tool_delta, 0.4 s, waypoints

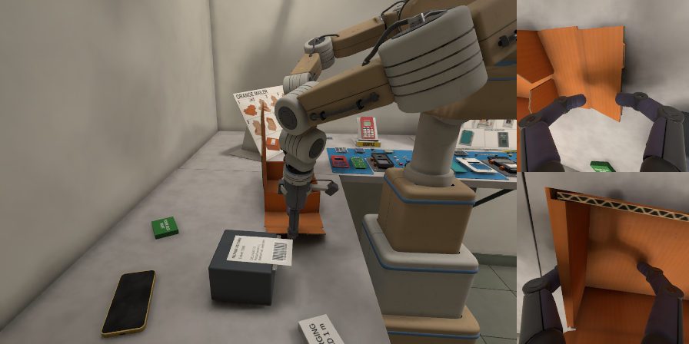R 91 392 895, -16 99 3, 7 4 -100, 86, tips 0 -44 146, 0 58 146. L 71 376 587, -4 96 28, -5 28 -96, 37, tips 0 24 129, 0 -30 130. Base. Camera 412, 0 38 93, 100 1 0

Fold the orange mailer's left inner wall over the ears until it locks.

R504501507504501499482t500508499i500477501 L500510506499500500506t500506501i500500500 B500500500
